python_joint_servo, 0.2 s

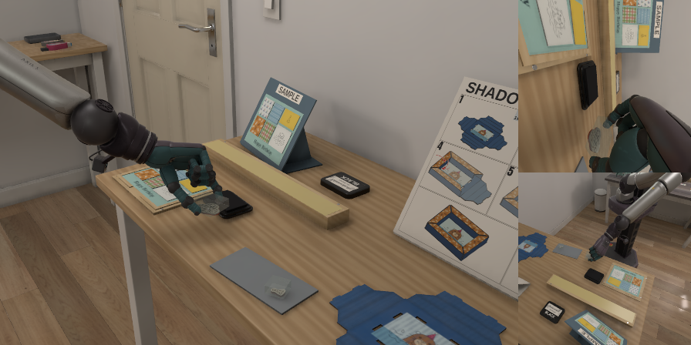R joints -82 63 -61 113 -16 -10 22, 547 183 63, 43 -56 -70, 79 61 0, 29, tips 14 17 124, 14 76 125, 7 45 63, -10 43 56, -22 42 51. Torso joints 666. Base. Camera 421 -691 533, 22 88 -43, 97 -26 -2
arm.servo_j([-1.436, 1.091, -1.066, 1.978, -0.286, -0.178, 0.386])
arm.gripper.move(0.029)
arm.move_thumb(0.014, 0.017, 0.124)
arm.move_index(0.014, 0.076, 0.125)
arm.move_middle(0.007, 0.045, 0.063)
arm.move_ring(-0.010, 0.043, 0.056)
arm.move_little(-0.022, 0.042, 0.051)
torso.move(0.666)
base.move(0.000, 0.000, 0.000)

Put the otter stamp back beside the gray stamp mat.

arm.servo_j([-1.268, 1.087, -1.091, 2.067, -0.401, -0.488, 0.324])
arm.gripper.move(0.013)
arm.move_thumb(0.017, 0.052, 0.114)
arm.move_index(0.020, 0.042, 0.114)
arm.move_middle(0.007, 0.045, 0.062)
